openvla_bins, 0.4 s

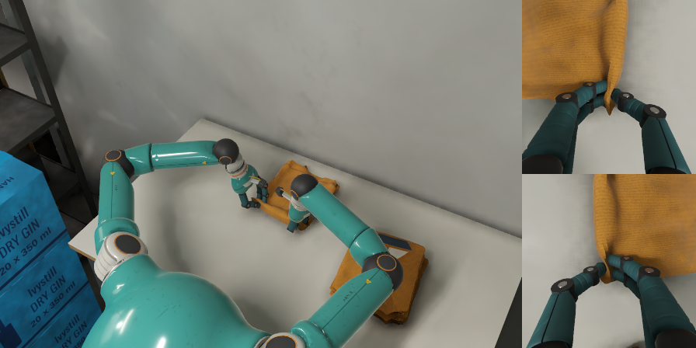R 109 138 1722, -1 44 90, 55 -75 37, 2, tips 0 -11 146, 12 6 147, -12 10 146. L -6 82 1788, 38 61 69, -56 75 -35, 2, tips 0 10 145, 12 -8 148, -12 -11 146. Camera 1327, -5 -72 -70

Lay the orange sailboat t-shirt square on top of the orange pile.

128 117 118 130 128 126 0 128 128 128 128 128 128 128 128 128 128 117 119 129 128 126 0 128 128 128 128 128 128 128 128 128
